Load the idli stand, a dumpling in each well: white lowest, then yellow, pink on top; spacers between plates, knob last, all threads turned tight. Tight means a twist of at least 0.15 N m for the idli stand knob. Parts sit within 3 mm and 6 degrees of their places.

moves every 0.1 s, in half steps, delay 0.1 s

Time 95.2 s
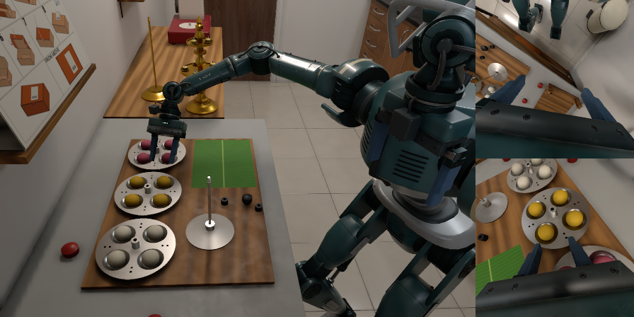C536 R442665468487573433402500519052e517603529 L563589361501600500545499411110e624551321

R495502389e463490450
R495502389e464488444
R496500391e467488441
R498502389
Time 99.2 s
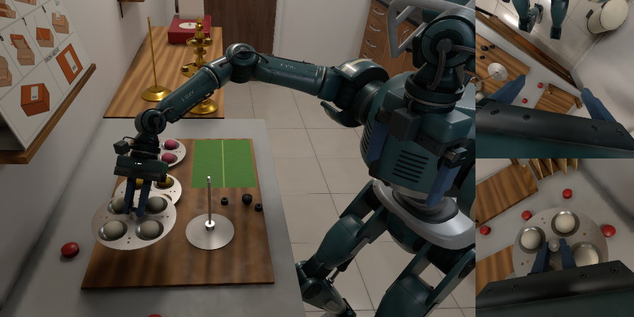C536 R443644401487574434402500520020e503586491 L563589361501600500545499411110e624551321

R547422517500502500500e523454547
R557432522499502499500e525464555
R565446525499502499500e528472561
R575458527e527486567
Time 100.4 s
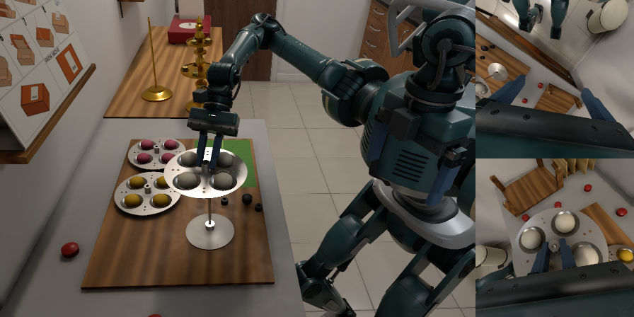C536 R483626416484574434403500523020e518580523 L563589361501600500545499411110e624551321

hold
R500498500
hold
R500502500
R500512500
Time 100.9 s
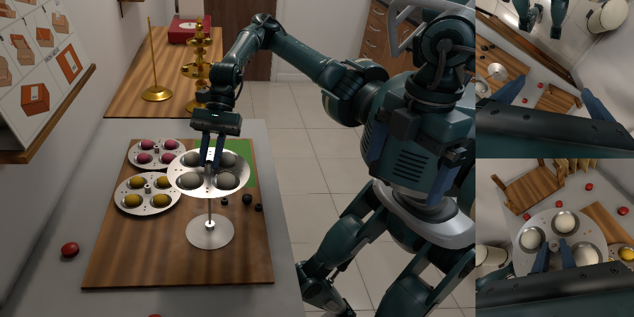C536 R484626416485574434403500523020e518580523 L563589361501600500545499411110e624551321

R501526501
R500540503e493524501
R499554501e490530501
R500562500
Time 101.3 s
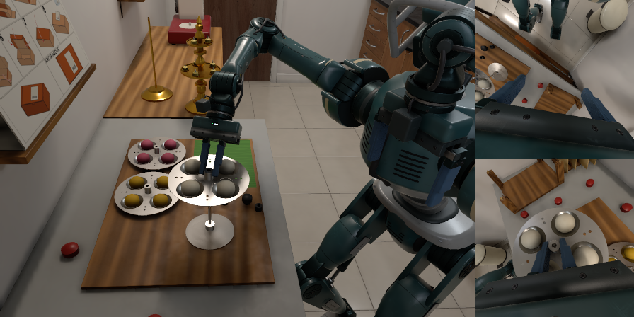C536 R483635417485574434403500523020e516585523 L563589361501600500545499411110e624552321

R500566500
R500566500e488536495
R500568500
R501568501
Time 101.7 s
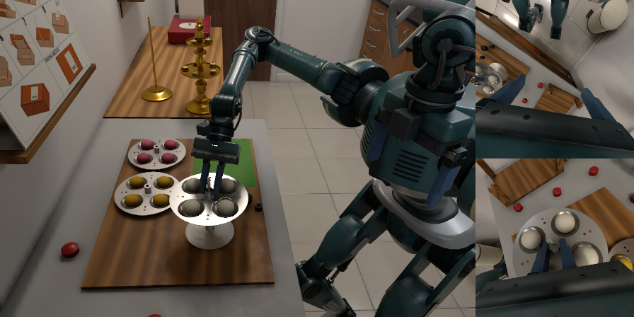C536 R483650416485574434403500523020e513591522 L563589361501600500545499411110e624551321

R501564501
R500560500e491528492
R500550500e492528494
R500532500
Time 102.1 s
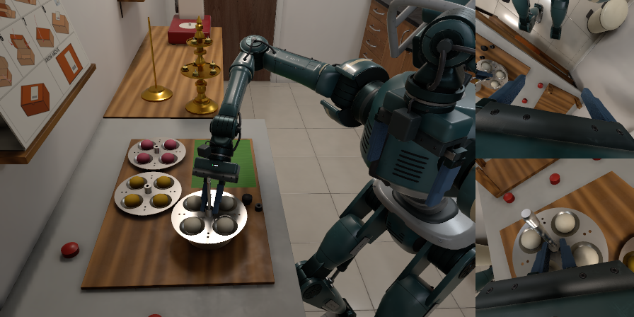C536 R483664416485574434403500523020e511597520 L563589361501600500545499411110e624551321

R501516501
R501506501
hold
hold
R500500500500500500511
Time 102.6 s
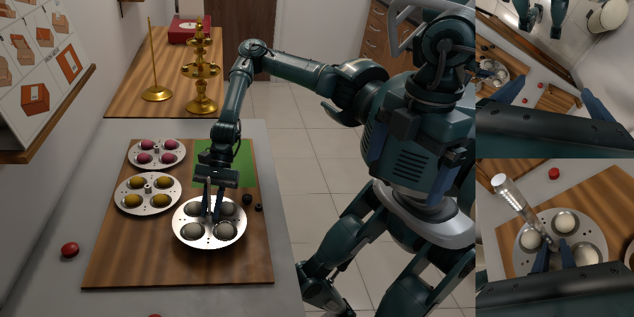C536 R483666416484574434403500523020e511598520 L563589361501600500545499411110e624551321

hold
hold
hold
R501494504
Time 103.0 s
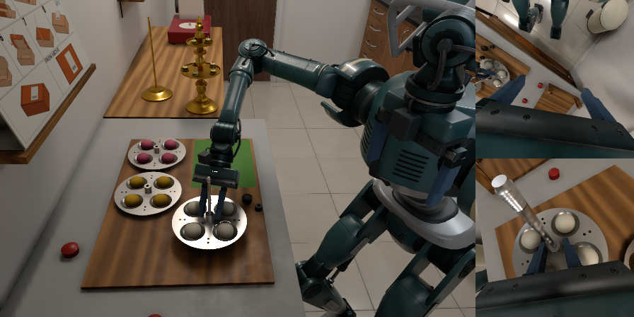C536 R483666416484574434403500523031e511598520 L563589361501600500545499411110e624551321

R502478511
R507464529
R513458553
R519472572
